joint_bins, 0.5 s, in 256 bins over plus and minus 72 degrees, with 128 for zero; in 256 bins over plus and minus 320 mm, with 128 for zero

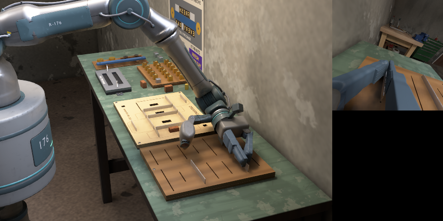R joints -13 74 74 -90 71 -37, 744 -70 25, 39 -88 -29, -91 -42 7, 1. Torso joints 268. Base. Camera 681 -1115 651, -12 90 -42, 99 12 -3

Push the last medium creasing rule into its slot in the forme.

123 119 140 131 130 132 0 128 128 128 128
